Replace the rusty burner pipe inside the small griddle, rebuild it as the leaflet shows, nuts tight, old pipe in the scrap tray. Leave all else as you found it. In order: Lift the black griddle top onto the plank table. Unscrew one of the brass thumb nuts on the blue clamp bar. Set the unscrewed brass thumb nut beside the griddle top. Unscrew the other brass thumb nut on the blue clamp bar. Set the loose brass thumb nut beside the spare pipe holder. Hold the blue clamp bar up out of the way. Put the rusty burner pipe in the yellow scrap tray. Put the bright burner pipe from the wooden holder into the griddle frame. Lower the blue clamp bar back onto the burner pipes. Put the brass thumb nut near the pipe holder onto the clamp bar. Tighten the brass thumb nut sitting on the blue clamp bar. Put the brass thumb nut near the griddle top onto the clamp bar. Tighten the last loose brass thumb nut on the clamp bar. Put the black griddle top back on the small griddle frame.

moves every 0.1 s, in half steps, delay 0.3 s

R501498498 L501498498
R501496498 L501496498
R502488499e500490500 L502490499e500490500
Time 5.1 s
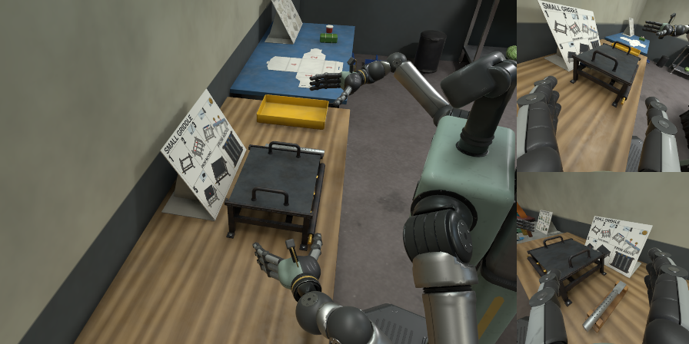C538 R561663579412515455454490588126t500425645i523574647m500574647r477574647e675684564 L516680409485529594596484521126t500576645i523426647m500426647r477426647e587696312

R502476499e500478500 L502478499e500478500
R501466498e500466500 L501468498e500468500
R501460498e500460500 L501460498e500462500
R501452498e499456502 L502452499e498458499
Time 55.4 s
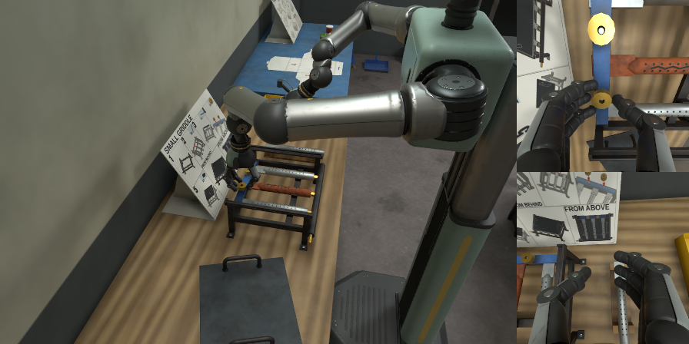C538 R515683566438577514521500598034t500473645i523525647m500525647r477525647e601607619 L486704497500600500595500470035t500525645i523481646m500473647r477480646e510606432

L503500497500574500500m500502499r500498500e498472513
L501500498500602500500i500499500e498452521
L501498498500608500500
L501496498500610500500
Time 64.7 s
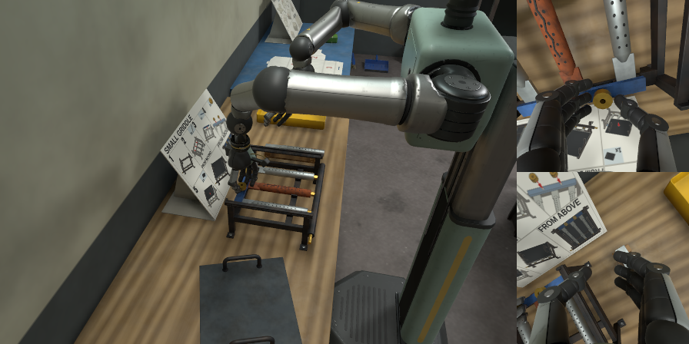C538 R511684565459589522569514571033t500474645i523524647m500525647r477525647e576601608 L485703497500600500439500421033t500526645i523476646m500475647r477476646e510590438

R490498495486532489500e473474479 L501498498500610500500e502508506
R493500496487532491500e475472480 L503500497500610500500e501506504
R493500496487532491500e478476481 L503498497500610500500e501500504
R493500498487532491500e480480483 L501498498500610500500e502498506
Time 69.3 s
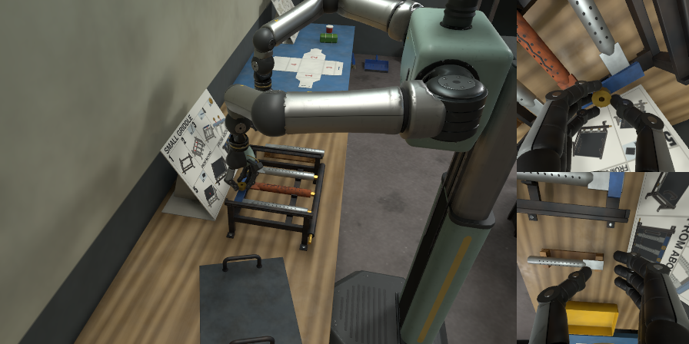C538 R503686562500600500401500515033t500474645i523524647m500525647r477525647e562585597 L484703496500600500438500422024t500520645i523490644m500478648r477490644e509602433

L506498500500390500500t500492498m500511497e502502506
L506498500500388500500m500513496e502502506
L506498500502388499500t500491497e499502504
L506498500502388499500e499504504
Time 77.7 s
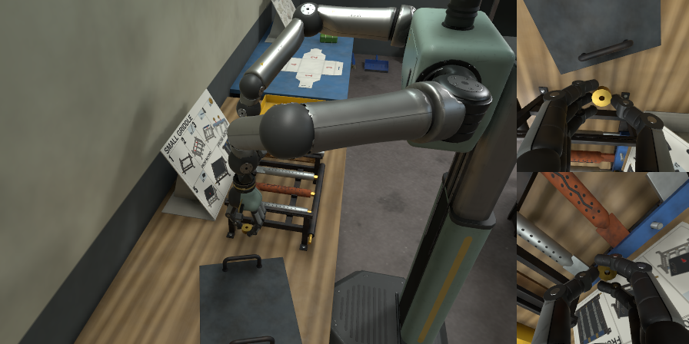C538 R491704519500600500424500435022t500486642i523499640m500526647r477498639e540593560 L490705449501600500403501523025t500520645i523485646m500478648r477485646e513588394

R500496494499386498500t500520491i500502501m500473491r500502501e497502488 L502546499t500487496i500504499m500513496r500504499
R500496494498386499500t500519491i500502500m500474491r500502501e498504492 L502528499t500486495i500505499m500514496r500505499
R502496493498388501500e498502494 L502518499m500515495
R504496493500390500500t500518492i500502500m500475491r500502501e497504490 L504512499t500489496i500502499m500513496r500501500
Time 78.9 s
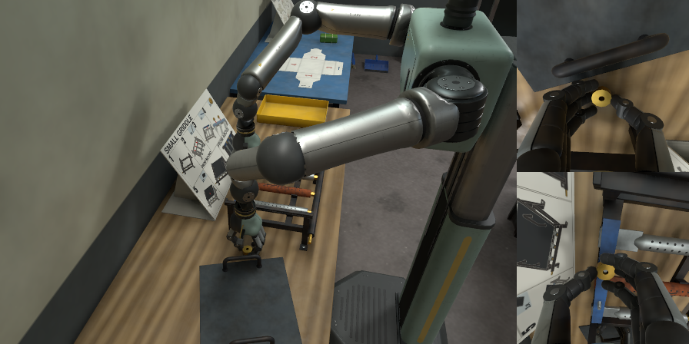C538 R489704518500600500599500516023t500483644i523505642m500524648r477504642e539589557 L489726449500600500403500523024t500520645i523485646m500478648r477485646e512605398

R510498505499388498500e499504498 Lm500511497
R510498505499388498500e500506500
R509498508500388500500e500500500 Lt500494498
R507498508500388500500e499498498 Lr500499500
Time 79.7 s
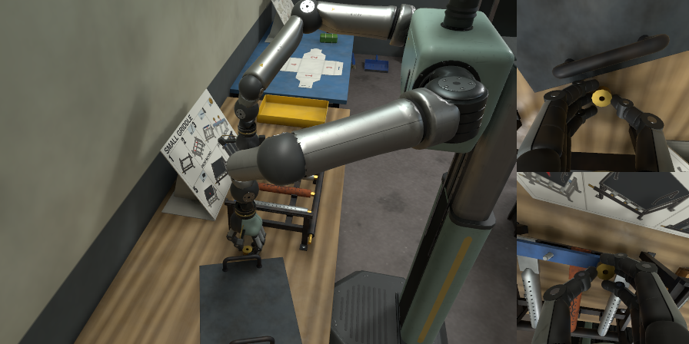C538 R490704517500600500484500599023t500483644i523505642m500524648r477504642e539589557 L490726449500600500403500523024t500520645i523486646m500478647r477485646e512605398

Lt500494498
Rt500519492m500475491
R502498501500500500500 Lt500493498i500501500m500511497r500501500
hold
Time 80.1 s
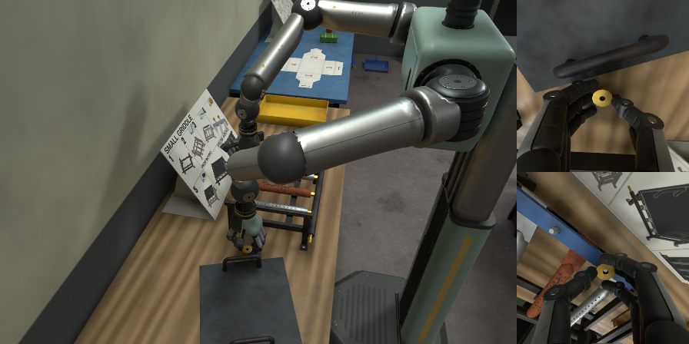C538 R490704517500600500449500586023t500483644i523505642m500524648r477504642e538586555 L490726449500600500403500523024t500520645i523485646m500479648r477485646e512605398

Rt500520492i500498500m500473490r500498500
hold
R502498501
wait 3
Rt500517492m500474490 Lt500494498m500510497
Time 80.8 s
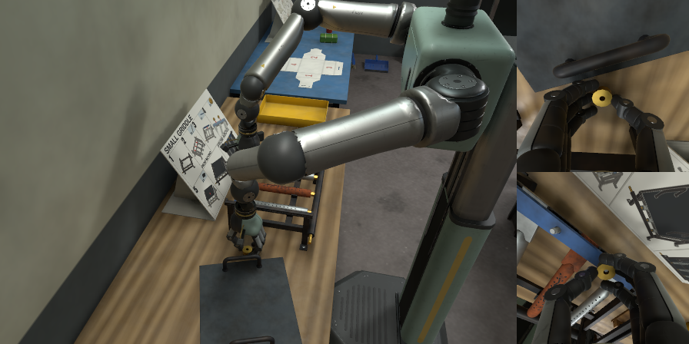C538 R491703517500600500449500586025t500483645i523503642m500526649r477502642e538586554 L490726449500600500403500523025t500521645i523486646m500478648r477486646e512605398

Rt500508497m500488497 Lt500497499m500504499
Rt500499500m500500501 Lt500501500m500500501
Ri500501500m500501500r500501500 Li500499500m500499500r500499500
Lt500501500
Rt500499500i500502500m500500499r500502500 Lt500501500i500498500m500499499r500498500
Ri500503500m500501499r500503500 Lt500502500i500497500m500498500r500497500
Rt500494499i500509501m500505499r500509501 Lt500506499i500493500m500495499r500493500
Rt500491500i500515503m500505499r500517503 Lt500506500i500491501r500491501
Ri500515504m500502499r500517504 Lt500504500m500498500
Rt500496500i500511503m500499499r500512503 Lm500500499
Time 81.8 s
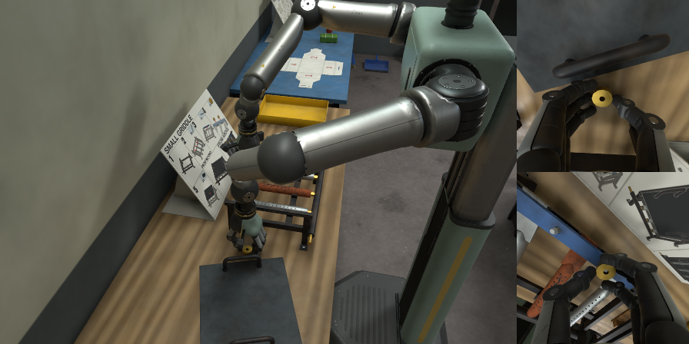C538 R490703517500600500449500586028t500481645i523506642m500527648r477504642e538585554 L490727449500600500403500523029t500523645i523483646m500476648r477483646e512605398

Rt500499500i500506502m500497500r500507502 Li500498500m500501500r500498500
R502498501500502500500i500504501m500497500
R501498504500534500500m500497500 L502484499i500499500r500499500
R502498508502578501500m500497500 L502464499
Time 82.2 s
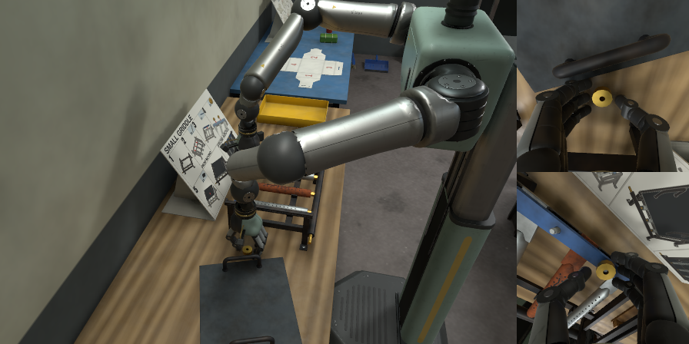C538 R490703517500600500449500586038t500474645i523522646m500529647r477522646e538585554 L490727449500600500403500523036t500527645i523475647m500474647r477475647e512605398

R502498508502602501500m500497500r500501500 L501438502
R501498504501608502500 L501420502
R502500501501610502500 L501418498500502508500
R502500501500610500500 L502432493503506518500
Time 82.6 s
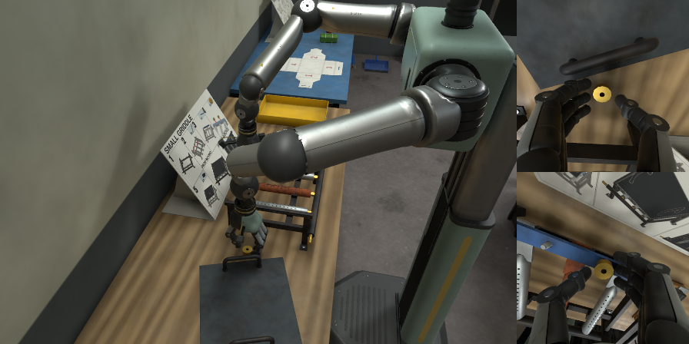C538 R490703518500600501495499600035t500474645i523524646m500526647r477524647e539589557 L489719449500600500403500523036t500528645i523475647m500474647r477474647e512601395

R502498501500610500500 L500444494503508526500
R502498499501610502500 L498450494505508530500e517470464
R502500499501610502500 L498452492505508532500
R502498501501608502500 L499452490506508534500
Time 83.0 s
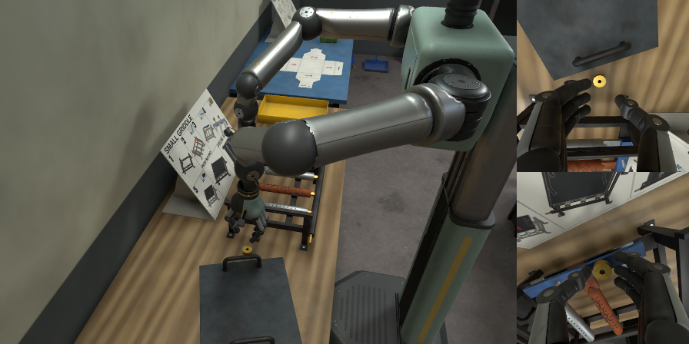C538 R490703518501600500571499571033t500474645i523524646m500525647r477524647e540597561 L489704448488599502404488527036t500528645i523475647m500474647r477474647e515592387

R502498501500610500500e502516499 L499452490506508534500
R502498499500610500500e498508494 L498454492506508534500
R502498499501610502500e499498496 L498458492503508532500
R502500501501610502500e499502498 L500462492503508530500
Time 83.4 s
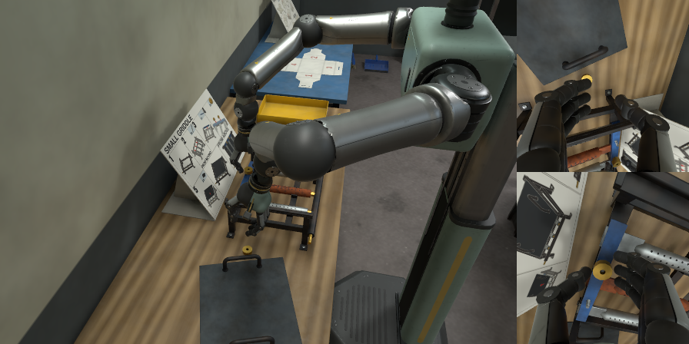C538 R490703518501600500600499496033t500474645i523524646m500525647r477524647e541602563 L487694446464593507412464531036t500528645i523475647m500474647r477474647e520587377

R503498503500610500500e496504495 L498464494504506528500e531518458
R504500501500610500500e498504494 L499472496504504522500e530526460
R502498499501610502500e499506496 L501482496502504514500e521516473
R502498501501610502500 Le509506489
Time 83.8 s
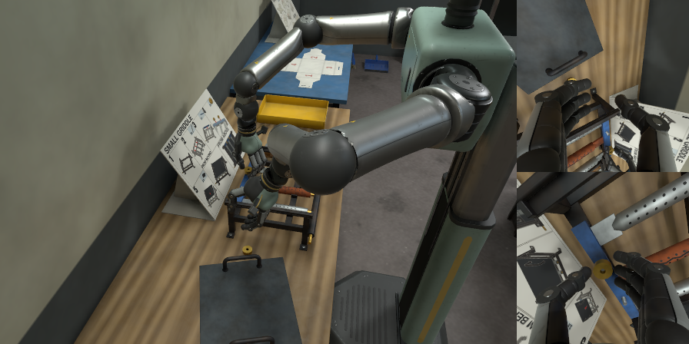C538 R490704518500600500571500430033t500474645i523524646m500525647r477524647e541602563 L486686444446584512423446535036t500528645i523475647m500474647r477474647e524587370

R503500503500608500500
R501500504500610500500e501512496
R502500501500610500500e498500494
R502496499501610502500e499500496
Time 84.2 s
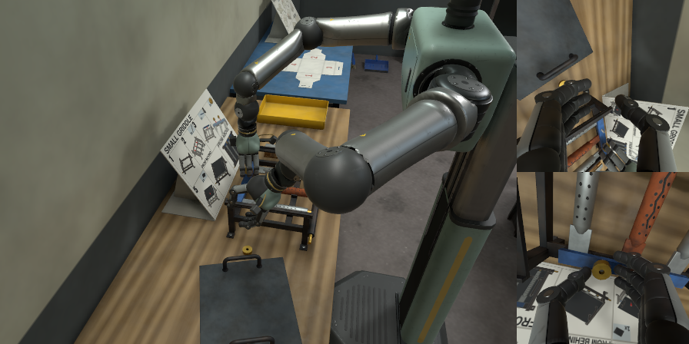C538 R490703518500600500486500401033t500474645i523524646m500525647r477524647e541605563 L486683443440579514429439535036t500528645i523475647m500474647r477474647e529590364

R504498499501610502500e499500496
R504498501501610502500e499502496
R502498501500610500500e498502492
R502500501500610500500e501504496
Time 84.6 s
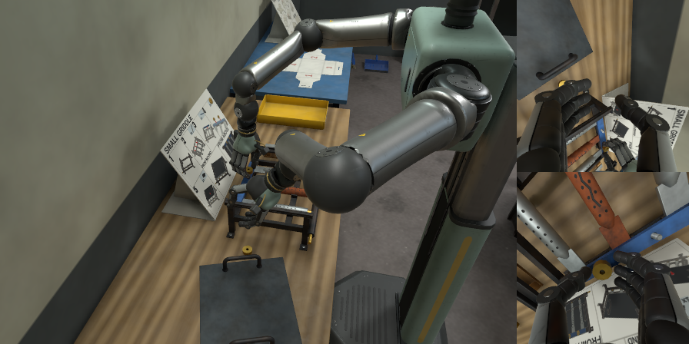C538 R490704518500600500417500444033t500474645i523524646m500525647r477524647e541605563 L486683443440579514429439535036t500528645i523475647m500474647r477474647e529591364

R502498501501576502500
R502498501501532502500
R502498501
hold
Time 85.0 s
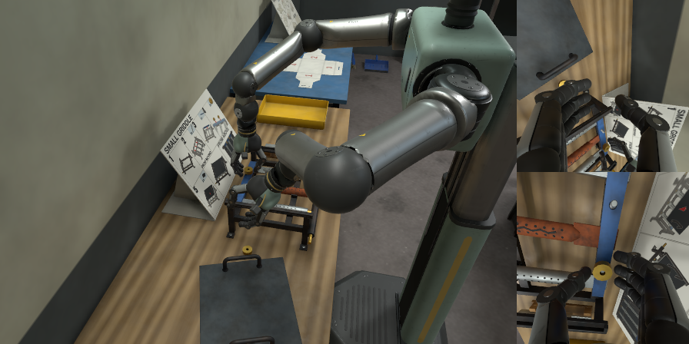C538 R490704518500600500400500510033t500474645i523524646m500525647r477524647e541606563 L486683443440579514429439535036t500528645i523475647m500474647r477474647e529591364

Rm500499500r500499500
Rt500504500i500496500m500496500r500496500
Rm500495500r500495500
Rt500504500i500496500m500495500r500495500
Rt500501500i500496500m500499500r500496500
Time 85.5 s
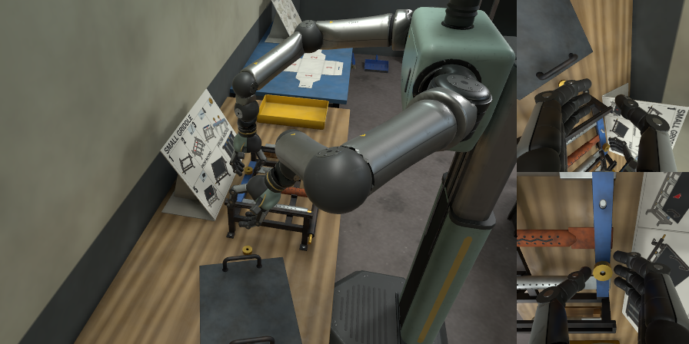C538 R490704518500600501401499517033t500474645i523524646m500524647r477524647e541606563 L486683443440579514429439535036t500528645i523475647m500474647r477474647e529591364

Rt500511496i500495498m500494498r500495498
Rt500527488i500487496m500485495r500487495
Rt500539476i500481491m500477490r500481491
R501498502500498500500t500536478i500484493m500476490
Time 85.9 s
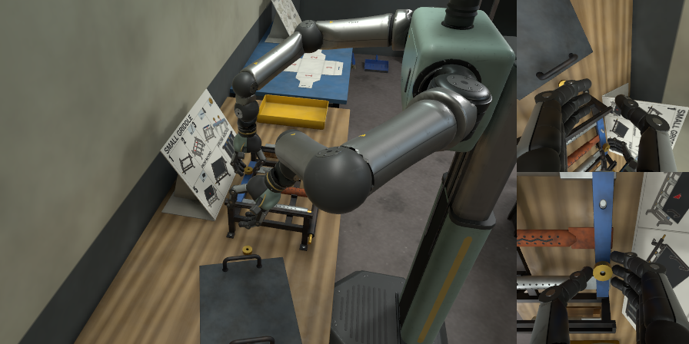C538 R490704518500600501401499517026t500477645i523518646m500521647r477518646e541606563 L486683443440579514429439535036t500528645i523475647m500474647r477474647e529591364

R497496505498468501500t500534480i500490496m500471488r500491497
R495496506498424501500t500528485i500499501m500470489r500497500
R493496504500396500500t500525487i500503503m500472490r500499501
R492496502500390500500t500523489i500505503m500478493r500501501e491468484
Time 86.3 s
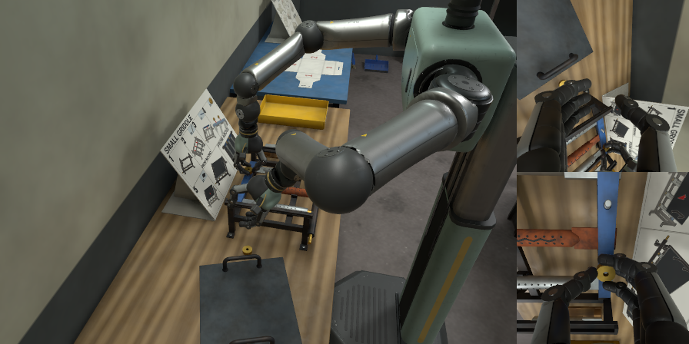C538 R491704518500600500400500507022t500484642i523500638m500524647r477505641e542606563 L486683443440579514429439535036t500528645i523475647m500474647r477474647e529591364

R494496502500390500500t500520491i500505502m500480494r500503501e489466482
R494496500500388500500t500517493i500505502m500482495r500504502
R493496498498388499500t500515494i500505502m500481494r500505502
R495496497498388499500t500514495i500504502m500480494r500504502
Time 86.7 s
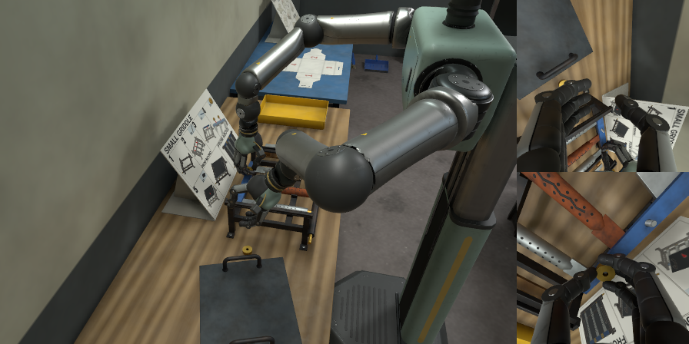C538 R491704519500600500425500434023t500483643i523504641m500523647r477506642e541600562 L486683444440579514429439535036t500528645i523475647m500474647r477474647e529590364

R497496497498388501500m500481494r500502501e492464479
R497496497500388500500m500482494
R499496496500388500500t500514495i500501500m500483495
R499498496498386501500t500513495i500502500e497484482
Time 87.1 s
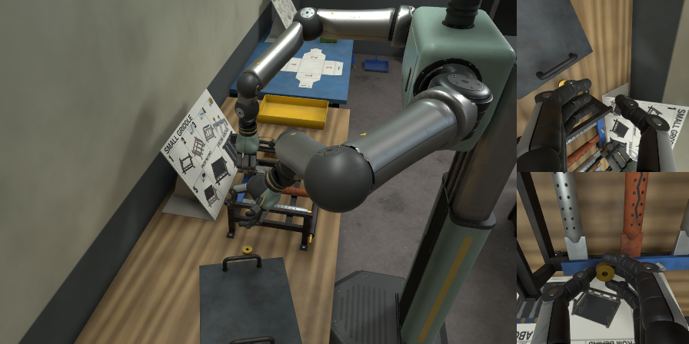C538 R491704519500600499488500401023t500481644i523508643m500523647r477510644e540596561 L486683444440579514429439535036t500528645i523475647m500474647r477474647e529591364

R500498494498386501500t500512496m500484495r500499500e497496490
R503498495498388501500e498500494
R503498495498388499500i500501501e498502492
R503498495499386498500t500512496r500501500e496504493
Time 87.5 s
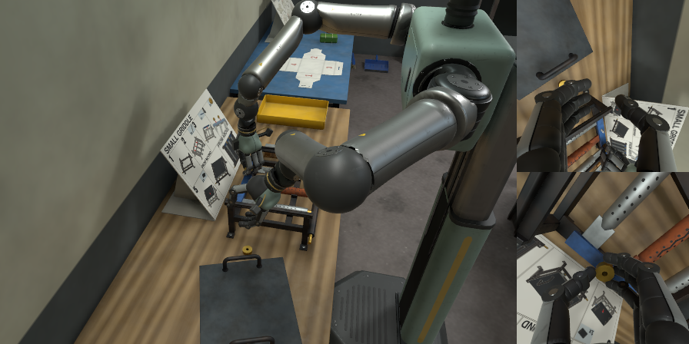C538 R490704519500600500566500425024t500481644i523510644m500522647r477510644e539589558 L486683443440579514429439535036t500528645i523475647m500474647r477474647e529591364

R505498494500386500500t500511496m500485495e498504492
R507498496500388500500t500510496i500501500e498502494
R507498496499388498500m500486496e496502495
R508498498499386498500e498504494
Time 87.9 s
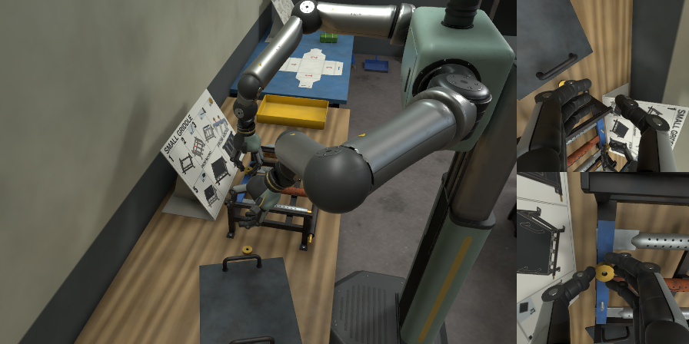C538 R489704519501600500600499498024t500481644i523511644m500522647r477510644e539589557 L485683443440579514429439535036t500528645i523475647m500474647r477474647e529591364

R508498498498388499500t500513496i500499500e499504498
R508498500498390499500t500514495m500485495r500499500e499500498
R508498500499388498500e498502494
R509498502499386498500i500498500m500484495e498502494
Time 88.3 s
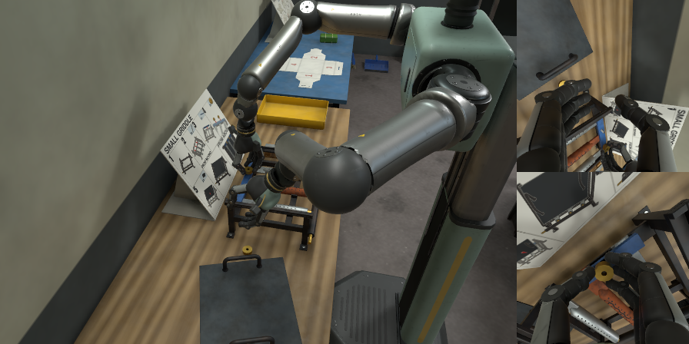C538 R489703518500600501569499573024t500480644i523512644m500522647r477510644e538589556 L485683443440579514429439535036t500528645i523475647m500474647r477474647e529591364

R509498502499388498500t500512496i500499500e498494492
R507498504500390500500t500511496i500501500m500486495
R507498504500422500500t500509497m500487496r500501500
R506498505500466500500m500488497r500502501
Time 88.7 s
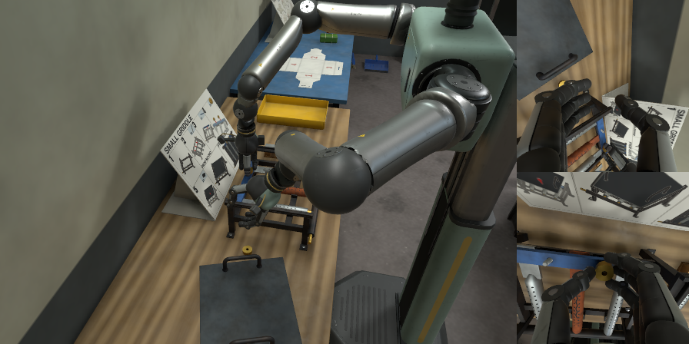C538 R490703517500600500482500598024t500481644i523510644m500522647r477510644e538588556 L485683443440579514429439535036t500528645i523475647m500474647r477474647e529590364

Rt500508498i500501501m500486496
hold
R502498501i500501500
Rm500487496
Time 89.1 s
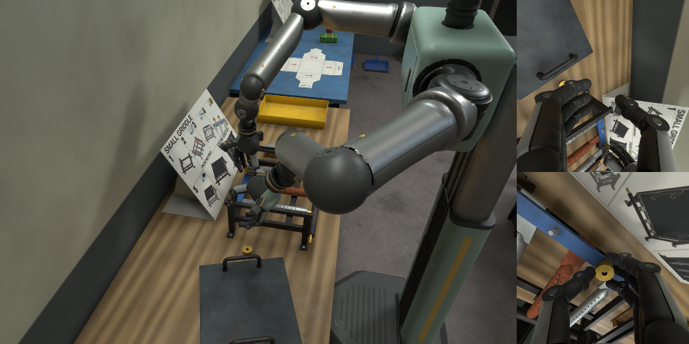C538 R490703517500600500449500586024t500480644i523511644m500523648r477511645e538585554 L486683443440579514429439535036t500528645i523475647m500474647r477474647e529591364

hold
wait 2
R502498501
hold
hold
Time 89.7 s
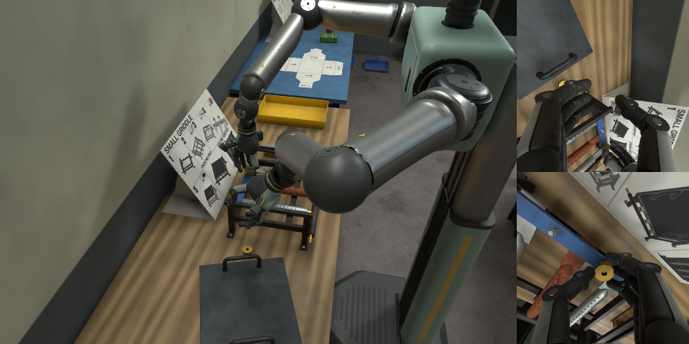C538 R490703517500600500449500586025t500480645i523513645m500522648r477512645e538585554 L486683443440579514429439535036t500528645i523475647m500474647r477474647e529591364

hold
Rt500505498m500492498
Rt500501500m500499500
Rt500499500m500501500
Ri500501500r500501500
Rt500499500i500502500r500502500
Rt500499500i500502500m500501500r500502500
Rt500496499i500505500m500504499r500505500
Rt500494500i500508501r500509501
Rt500495500i500508502m500502499r500509501
Rt500498500i500506501m500499499r500507501
R502498501500516500500i500504501m500498500
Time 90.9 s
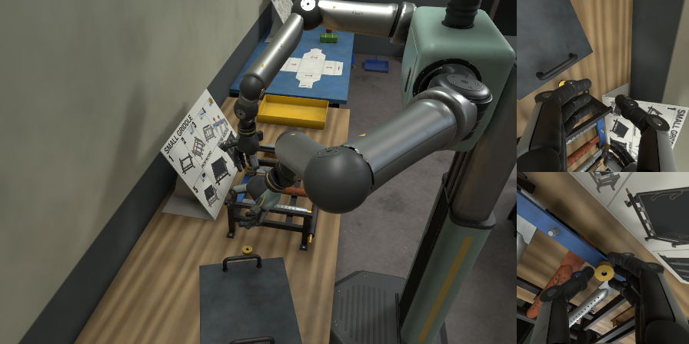C538 R490703517500600500449500586033t500476645i523518645m500526647r477517645e538585554 L486683443440579514429439535036t500528645i523475647m500474647r477474647e529591364

R506500505500560500500m500498500
R506500507500596500500
R504500505501606502500r500501500
R503498503502608501500
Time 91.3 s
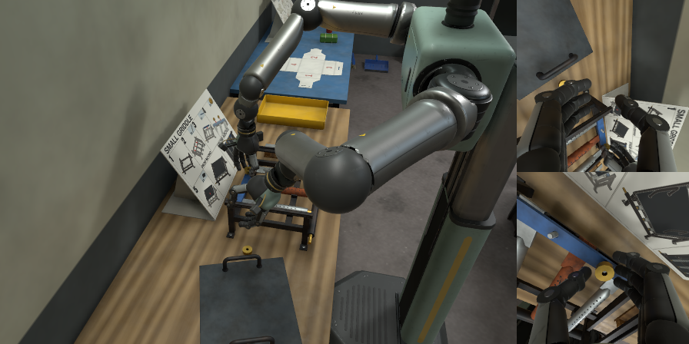C538 R490703517500600500468500595034t500474645i523524646m500525647r477523646e538587555 L486683443440579514429439535036t500528645i523475647m500474647r477474647e529591364

R502498499500610500500
R502500499500610500500
R503500503501610502500
R502498501501610502500
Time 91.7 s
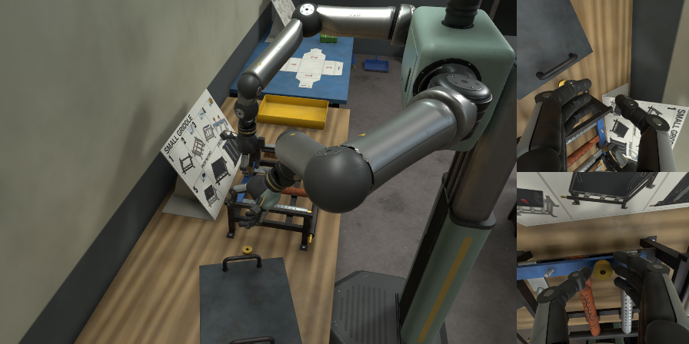C538 R490703518500600500547500588033t500474645i523524646m500525647r477524646e539594559 L486683443440579514429439535036t500528645i523475647m500474647r477474647e529591364

R502498501500610500500
R502498501500610500500
R504500501502610499500e501512496
R502500501502610499500e500502494
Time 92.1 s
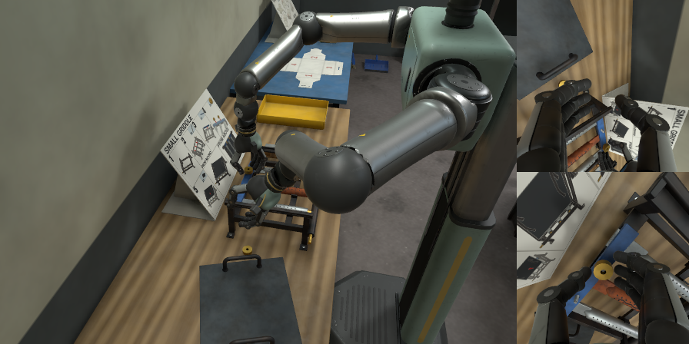C538 R490703518500600500597500524033t500474645i523524646m500525647r477524646e540601562 L486683443440579514429439535036t500528645i523475647m500474647r477474647e529591364

R502498501501610502500e497500497
R504498501501610502500e497500497
R502498501501612502500e502504499
R502498501500610500500
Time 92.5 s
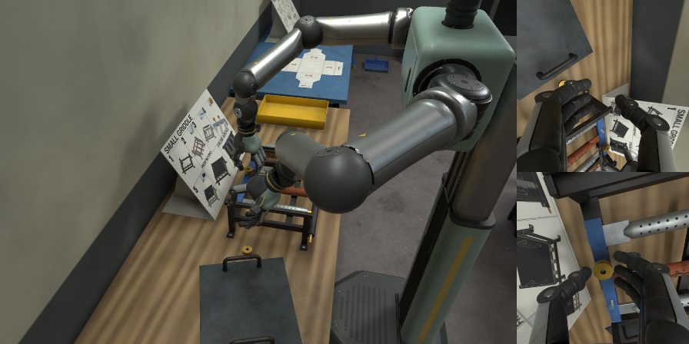C538 R490704518501600500584499445033t500474645i523524646m500525647r477524646e541603562 L486683443440579514429439535036t500528645i523475647m500474647r477474647e529591364

R502500501500610500500e504524499
R502500501501608502500e502510499
R502498501501610502500e499504498
R502496501500610500500e499502496
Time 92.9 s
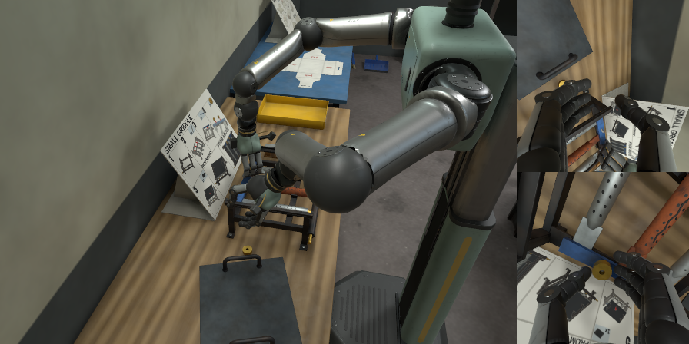C538 R490704518500600500515500401033t500474645i523524646m500525647r477524646e541605563 L486683443440579514429439535036t500528645i523475647m500474647r477474647e529591364

R502498501500610500500e498498494
R502498501501610502500e499500496
R504498501501610502500e499500496
R504500501500610500500e498502494
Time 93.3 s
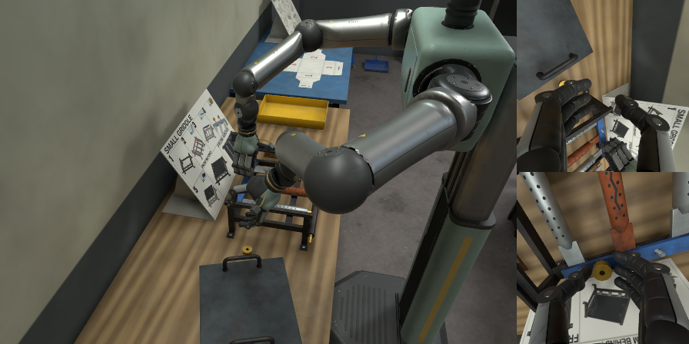C538 R490704518500600500437500422033t500474645i523524646m500525647r477524646e541605563 L486683443440579514429439535036t500528645i523475647m500474647r477474647e529591364

R502498501500610500500e498500494
R502498501501592502500
R502498501501550502500
R502500501500516500500
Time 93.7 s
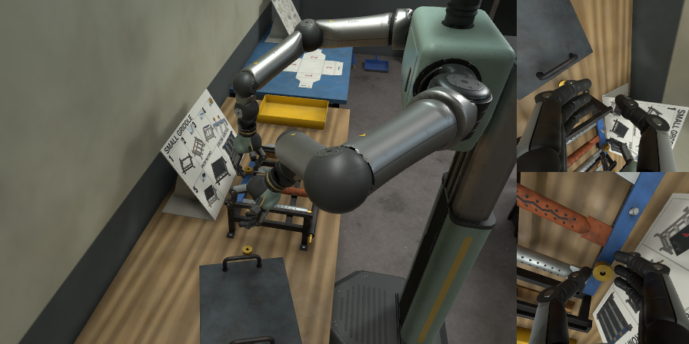C538 R490704518500600500401500484033t500474645i523524646m500525647r477524646e541605563 L486683443440579514429439535036t500528645i523475647m500474647r477474647e529591364

R502498501
hold
Rt500503500i500497500m500497500r500498500
Rt500505500i500495500m500495500r500496500
